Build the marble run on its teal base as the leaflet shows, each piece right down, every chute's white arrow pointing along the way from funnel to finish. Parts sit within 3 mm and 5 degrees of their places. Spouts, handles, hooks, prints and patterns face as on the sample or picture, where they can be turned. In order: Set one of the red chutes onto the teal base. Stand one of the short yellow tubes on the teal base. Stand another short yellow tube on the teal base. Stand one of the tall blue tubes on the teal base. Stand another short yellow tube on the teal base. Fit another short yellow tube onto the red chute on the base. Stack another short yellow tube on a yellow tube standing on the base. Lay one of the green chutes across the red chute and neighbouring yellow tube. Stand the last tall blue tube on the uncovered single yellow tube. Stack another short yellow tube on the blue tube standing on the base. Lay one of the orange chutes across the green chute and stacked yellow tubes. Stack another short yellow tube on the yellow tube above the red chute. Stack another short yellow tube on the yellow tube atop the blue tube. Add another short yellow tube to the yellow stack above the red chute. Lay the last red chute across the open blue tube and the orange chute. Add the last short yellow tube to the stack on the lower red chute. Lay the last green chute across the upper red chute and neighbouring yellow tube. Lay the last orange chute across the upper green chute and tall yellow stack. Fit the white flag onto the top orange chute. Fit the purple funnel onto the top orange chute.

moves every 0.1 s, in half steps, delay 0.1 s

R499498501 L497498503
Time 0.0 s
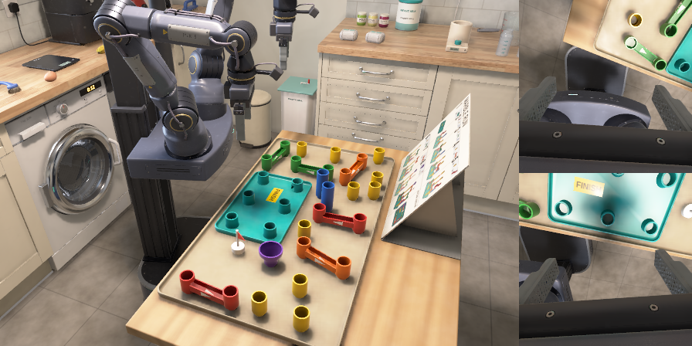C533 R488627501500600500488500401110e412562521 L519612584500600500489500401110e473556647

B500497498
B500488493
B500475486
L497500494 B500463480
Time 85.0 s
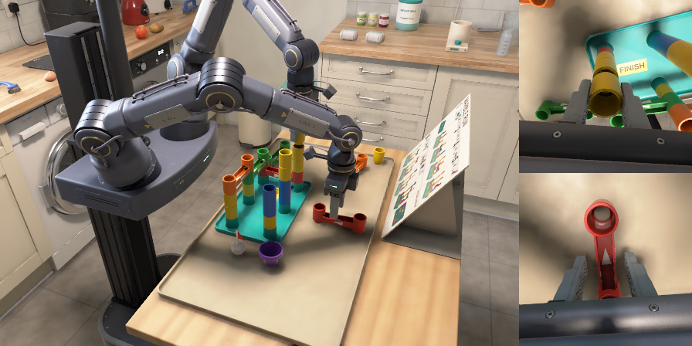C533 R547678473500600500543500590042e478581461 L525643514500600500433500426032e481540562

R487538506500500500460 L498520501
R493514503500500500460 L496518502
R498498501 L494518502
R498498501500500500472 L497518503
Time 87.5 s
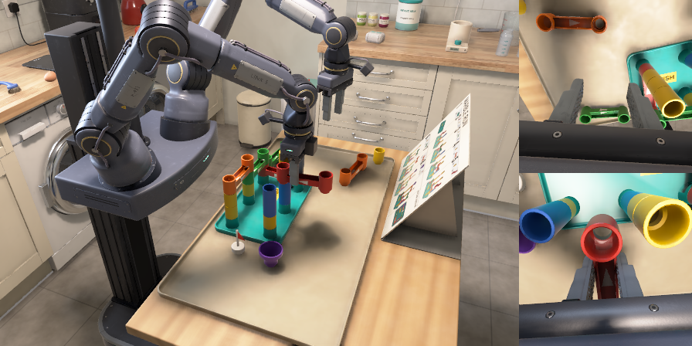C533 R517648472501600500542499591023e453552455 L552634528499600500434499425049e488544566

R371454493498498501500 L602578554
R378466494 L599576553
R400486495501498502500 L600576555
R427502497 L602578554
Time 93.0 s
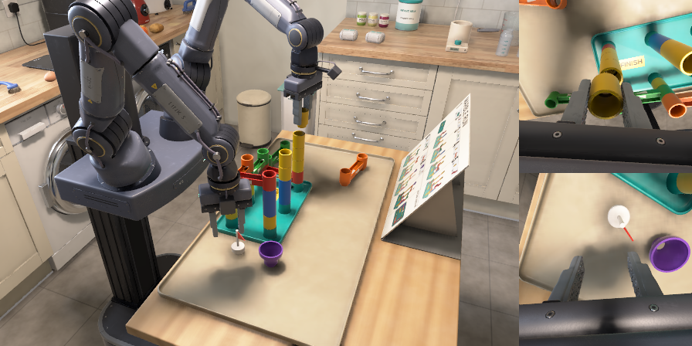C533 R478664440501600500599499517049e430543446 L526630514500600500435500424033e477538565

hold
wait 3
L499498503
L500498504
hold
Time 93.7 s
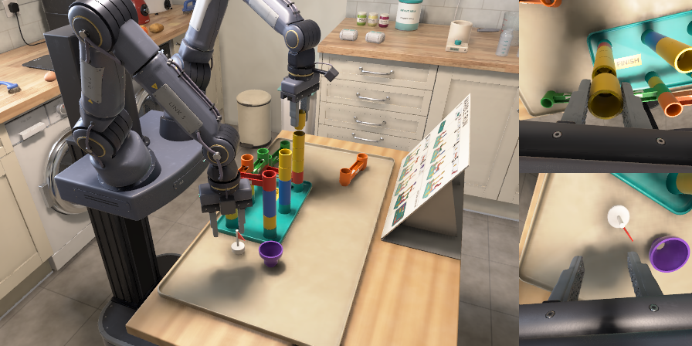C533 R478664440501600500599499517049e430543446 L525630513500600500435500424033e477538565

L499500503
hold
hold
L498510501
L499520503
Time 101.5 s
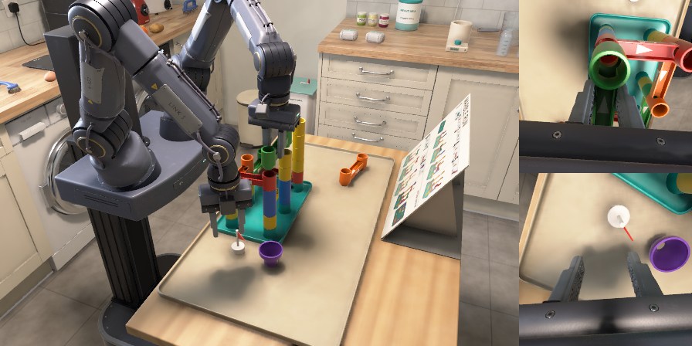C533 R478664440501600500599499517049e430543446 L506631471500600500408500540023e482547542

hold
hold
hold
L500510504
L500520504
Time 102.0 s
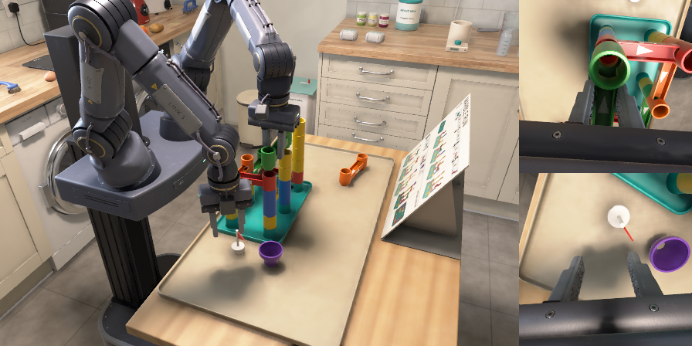C533 R478664440501600500599499517049e430543446 L506631471500600500408500540023e482547542

L500524504
L499522503
L499520503
L499518503
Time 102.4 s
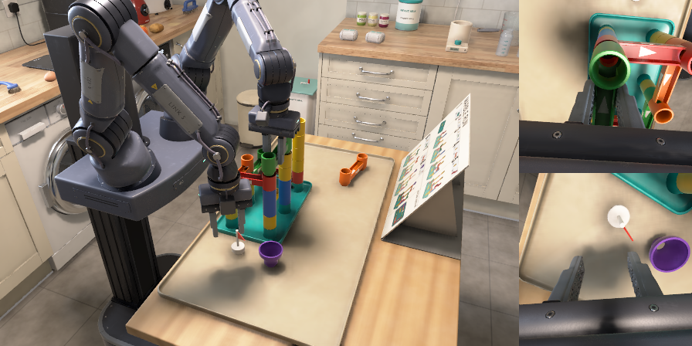C533 R478664440501600500599499517049e430543446 L506636471500600500409500540023e483548541

L499518503
L500518504
L499514503
L496512502
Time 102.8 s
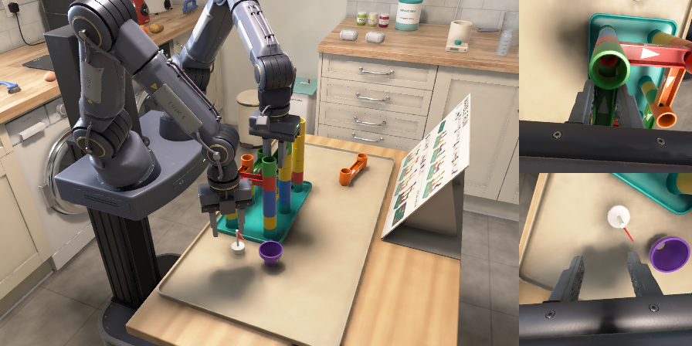C533 R478663440501600500599499517049e430543446 L506638471500600499408501540023e483549540

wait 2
L498506501
L498502501501500502519
L499500503
hold
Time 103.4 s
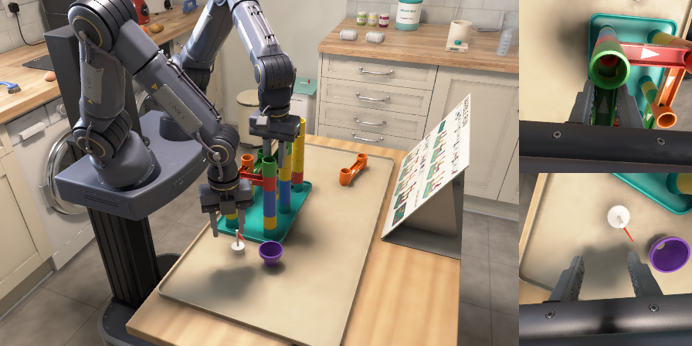C533 R478664440500600500599499517049e430543446 L506638471500600500408500540023e484549540

hold
hold
hold
L498494501
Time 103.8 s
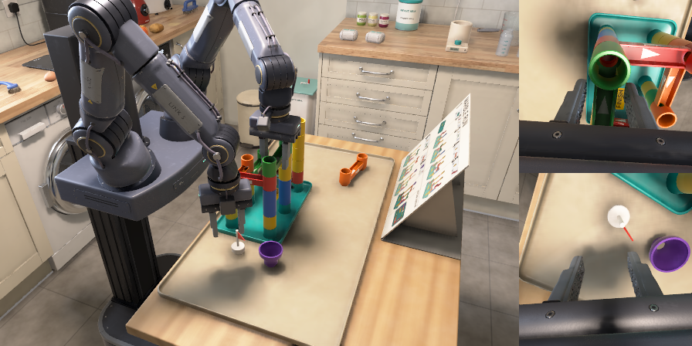C533 R478664440500600500599499517049e430543446 L506638471500600500408500540042e484549540

L499476503
L503456507
L522440525500502500500
R501500506 L547436547500506500500
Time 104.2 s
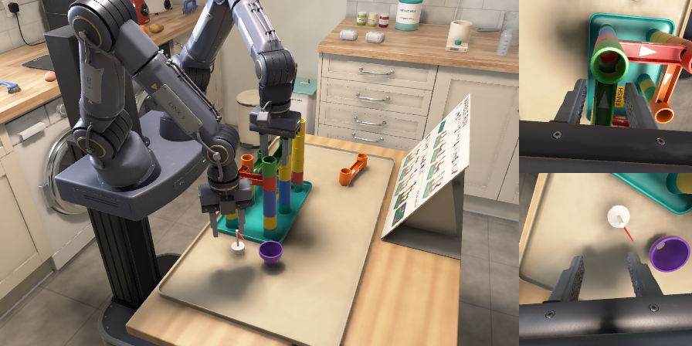C533 R478664440501600500599499517049e430543446 L506635471500600500408500540042e483548542

R508500523 L571454569500508500500
R515504539 L586480583500510500500
R518512547 L591508589500510500500
R516520543 L587528585500510500500
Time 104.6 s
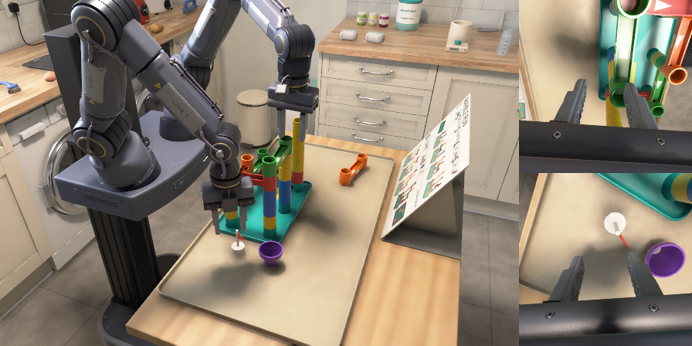C533 R480664443501600500599499517049e431543447 L520625484500600500411500545042e486546552

R509516526 L579548577499510498500
L576564574499510498500e533518521
L572572571502508499500
L571574569502508499500
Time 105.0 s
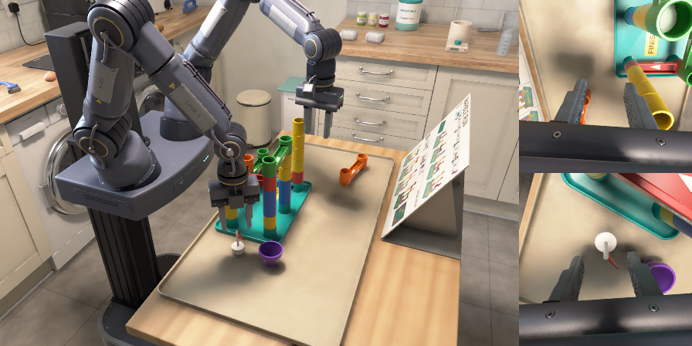C533 R482667449500600500599500517049e436545449 L537634500500600499414500551042e492548559

L571574569500508500500
L572574571499508498500
L572574571499508498500
L572574571499510498500
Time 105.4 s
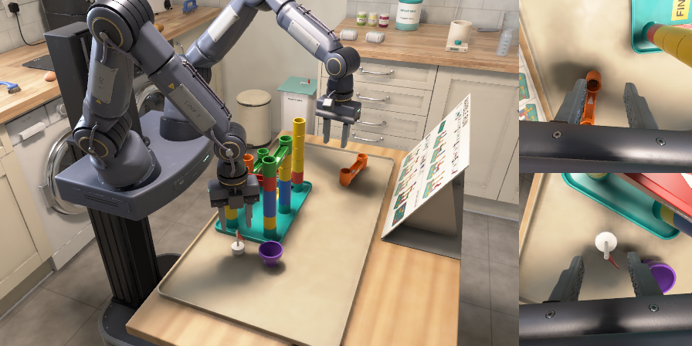C533 R482667449501600500599499517049e436544449 L550647512499600500417500556042e501555562

L570570566500508500500
L564570562500508500500
L546560546
L527546527
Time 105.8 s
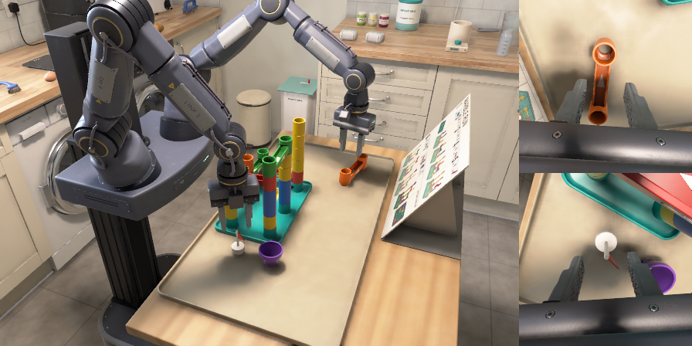C533 R482667449501600500599499517049e436544449 L567665528499600500421499561042e511566566

L509524511501502497500
L502510504
hold
hold
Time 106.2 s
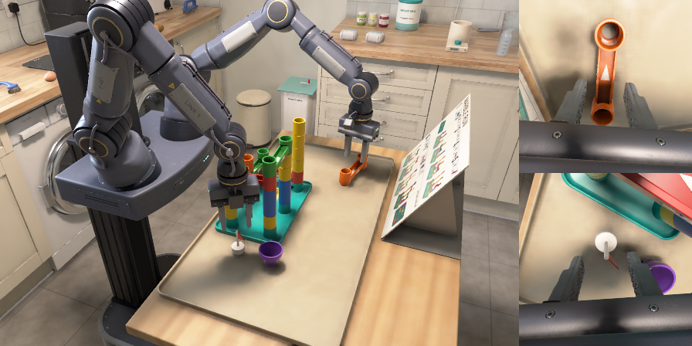C533 R482667449501600500599499517049e436544449 L571671531500600500422500563042e514570567

hold
hold
L497496499
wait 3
L492524492
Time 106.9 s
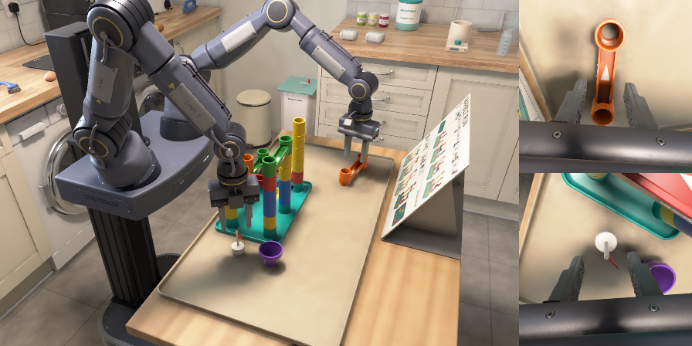C533 R482667449500600500599499517049e436544449 L570671531500600500422500563042e514570567

L485550485
L481564482
L484558483
L489538490
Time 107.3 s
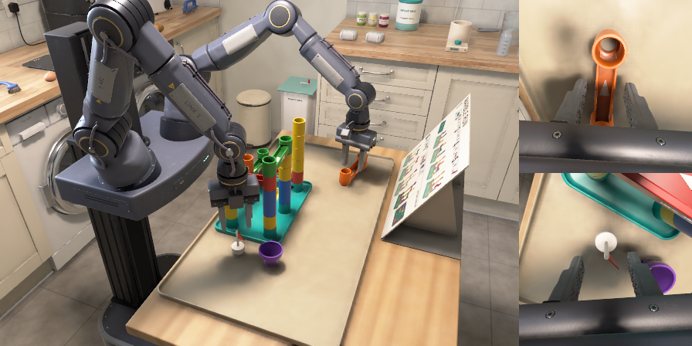C533 R482667449500600500599499517049e436544449 L568679529500600500422500563042e516574565

hold
L498500501
L498498501500500500460
L498498501500500500460
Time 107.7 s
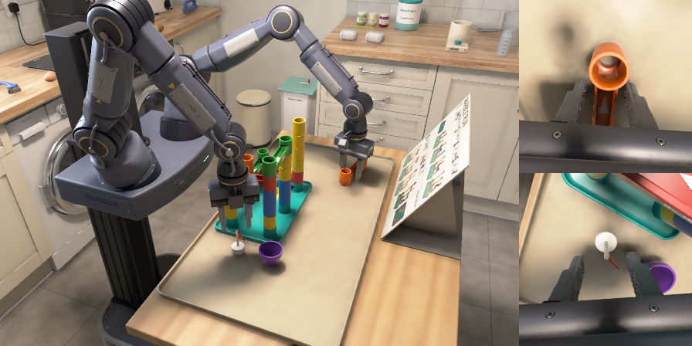C533 R482667449501600500599499517049e436544449 L567684527500600500422500563042e517576563

L498498501500500500460
hold
L498498501500500500468
hold
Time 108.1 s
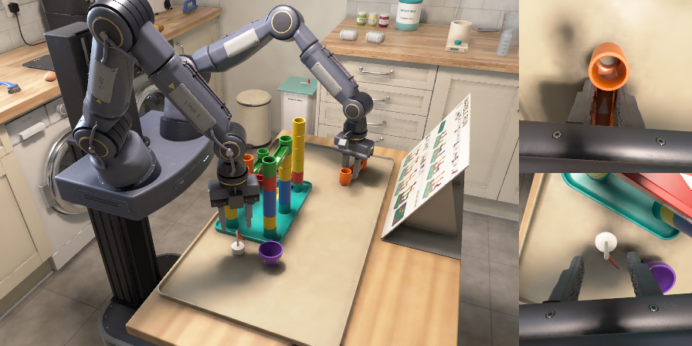C533 R482667449500600500599499517049e436544449 L567684527500600500422500563024e517576563

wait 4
L498474501
L495446498
L479414487500498500500
L459396476500494500500
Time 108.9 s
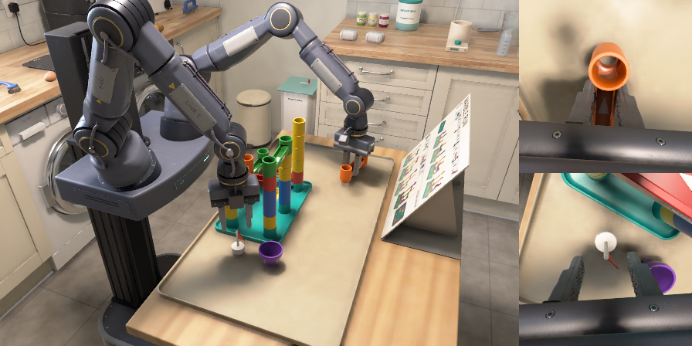C533 R482667449500600500599500517049e436544449 L567681527500600500422500562023e516573564

L444384466500490500500
L436388462500490500500
L432388460500490500500
L430386458501490502500
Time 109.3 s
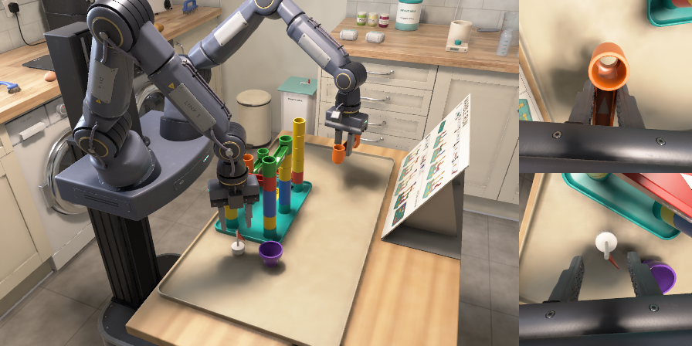C533 R482667449500600500599499517049e436544449 L557658521501600500419501558023e505559565

L430388458501490502500
L429390457499490503500
L426398454498490501500
L418412451500488500500
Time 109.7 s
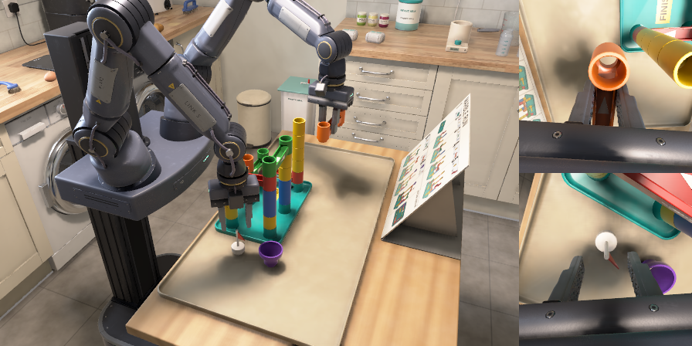C533 R482667449500600500599500517049e436544449 L543635512500600500415500552023e493547566

L406432443500486500500
L402456440501486502500
L418482451501488502500
L441502464500492500500
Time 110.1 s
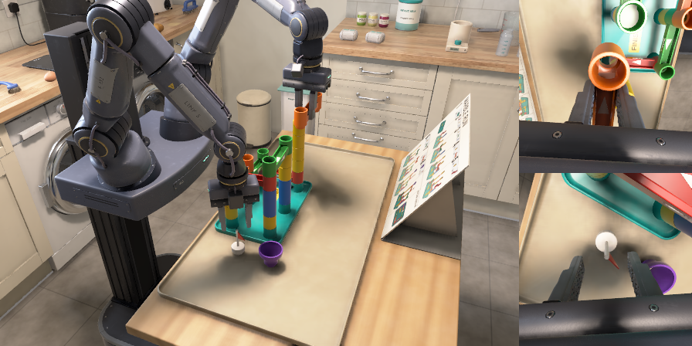C533 R482667449500600500599499517049e436545449 L525620501500600500410500544023e483541565

L469508483500494500500
hold
hold
hold
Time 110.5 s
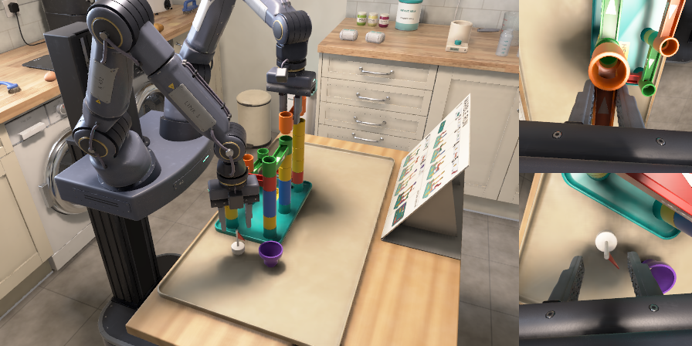C533 R482667449500600500599499517049e436545449 L517621496500600500408500540023e481541562

hold
hold
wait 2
R500518500 L499510503
R502540499 L499520503
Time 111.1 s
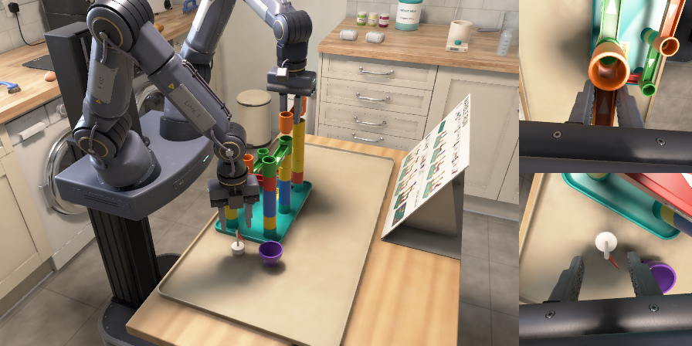C533 R482667449501600500599499517049e436544449 L517621496500600500408500540023e481541562

R502558499 L499524503
R500566500498500501500 L498522501
R498560501 L498520501
R499550503500500500460 L499520503
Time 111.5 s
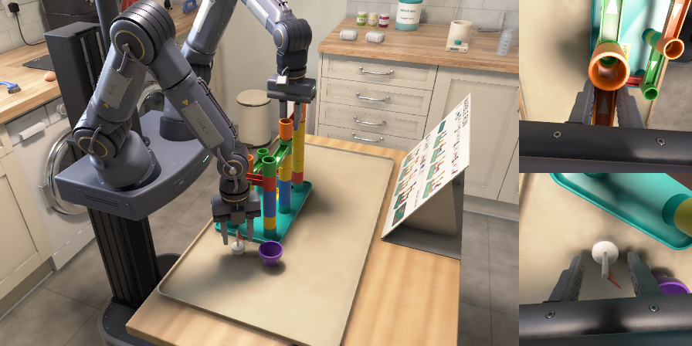C533 R482680448500600500599500517049e445550448 L517626496500600500408500540023e482541562

R498528501500500500460 L497518503
R498510501500500500460 L497518503
L496514502
R499498503500500500460
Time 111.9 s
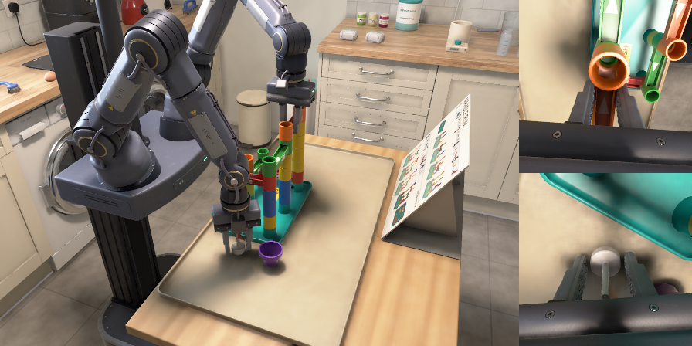C533 R482685449500600500599500517035e451554447 L517628496500600500408500540023e483541561

R498500501500500500490
R498500501500500500490
R500498500500500500490
hold
hold
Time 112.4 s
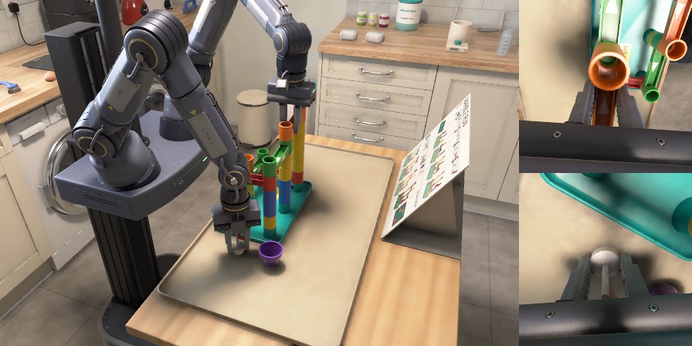C533 R483685449500600500599500517032e451554447 L517628496500600500408500540023e483542561

R498500501
hold
hold
L498506501
L498502501500502500519
L498500501
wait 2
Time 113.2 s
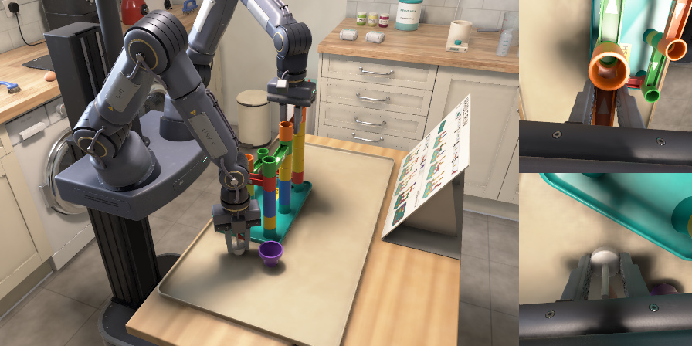C533 R483685449500600500599500517032e451554447 L517628496500600500408500540023e483542561

hold
hold
R498496501 L499494503
R498476501 L500472504
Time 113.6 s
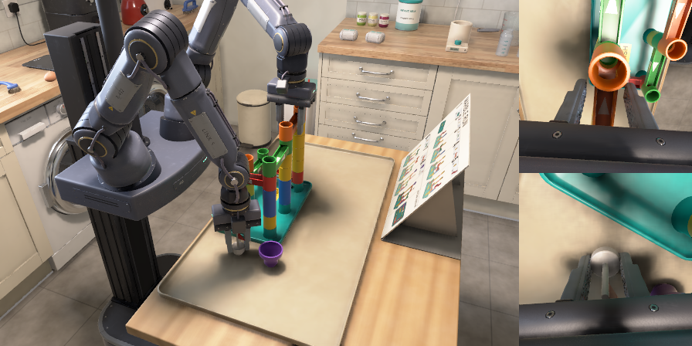C533 R483685449500600500599500517032e451554447 L517628496500600500409500540042e483542561

R499450503 L499448513
R500416504500502500500 L504436549
R503390507500504500500 L512440588
R506374508500506500500e411446521 L518460623
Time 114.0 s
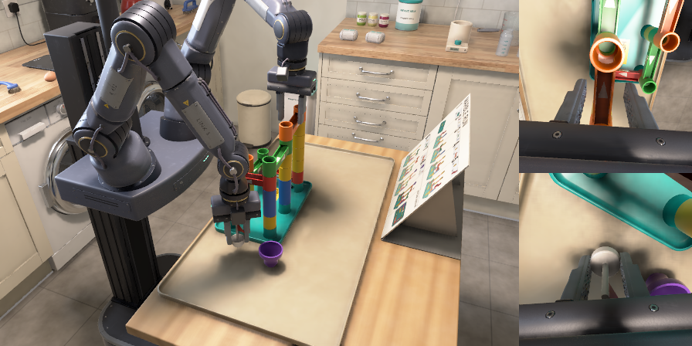C533 R483678449500600500599500517032e443549448 L518621498500600500409500541042e480540566

R507370512500508500500e414454524 L519484635
R512368517500512500500 L522504641
R516370521500518500500 L521514639
R522374530500524500500 L519520635
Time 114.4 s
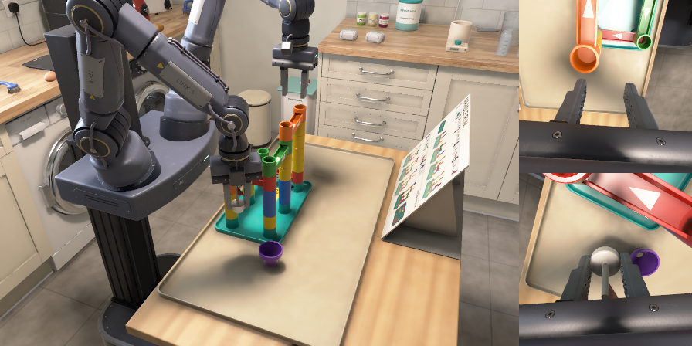C533 R484649451500600500599500511032e425539452 L522615526500600499409500541042e472536584

R528382540501530502500 L517524625
R544396555501544502500 L513528597
R558410573500558500500 L510532568
R568432586500570500500 L505522533
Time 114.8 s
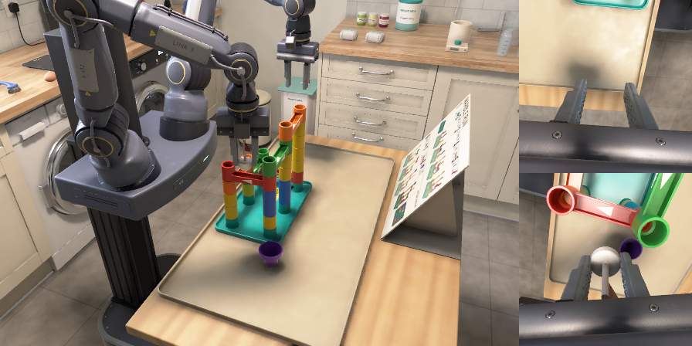C533 R490625459500600500599500489032e418536456 L526620551500600499409500540042e465536594

R571448594500574500500
R574456595500576500500
R568462591500572500500
R552482571500558500500
